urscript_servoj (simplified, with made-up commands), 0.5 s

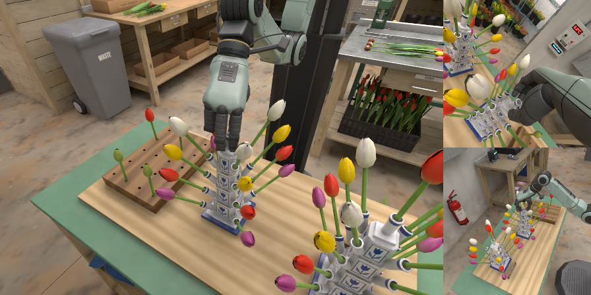R joints 10 16 110 10 -89 -19, 640 -49 1097, 2 -6 -100, 98 19 1, 32, tips 19 31 149, 31 82 150, 8 82 150, -13 49 79. Torso joints 826. Camera 1029 113 1431, -68 -32 -66, -41 91 -2
servoj([0.1748, 0.2725, 1.9186, 0.1729, -1.5573, -0.3346])
rq_move(184)
set_thumb([0.019, 0.031, 0.149])
set_index([0.031, 0.082, 0.150])
set_middle([0.008, 0.082, 0.150])
set_ring([-0.013, 0.049, 0.079])
set_torso([0.826])

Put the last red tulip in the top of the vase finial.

servoj([0.2158, 0.3318, 1.9805, 0.2048, -1.6698, -0.3407])
rq_move(163)
set_thumb([0.019, 0.026, 0.149])
set_index([0.031, 0.087, 0.150])
set_middle([0.008, 0.087, 0.150])
